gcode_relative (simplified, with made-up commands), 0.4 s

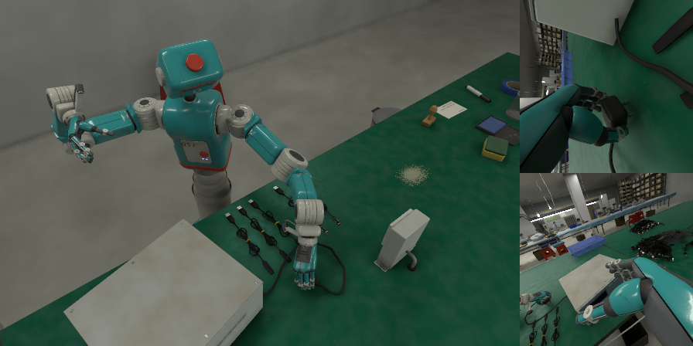R 389 -97 308, 12 92 -36, 99 -13 0, 63, tips 10 -8 81, 14 69 82, 3 70 83, -8 70 80, -19 69 68. L 490 381 32, 11 30 -95, -95 30 -1, 36, tips 10 -8 82, 14 -53 83, 3 -54 83, -8 -54 80, -18 -60 72. Camera 895 327 760, -71 -10 -70, -14 99 0

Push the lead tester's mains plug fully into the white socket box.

T2 G91 G1 X0.0 Y0.0 Z0.0 A0.0 B0.0 C0.0 S19.5
T2 M100 (thumb) 0.0 -0.9 0.1
T2 M100 (index) 0.0 0.8 0.1
T2 M100 (middle) 0.0 1.6 0.1
T2 M100 (ring) 0.0 6.0 0.1
T2 M100 (little) -0.6 10.6 0.3
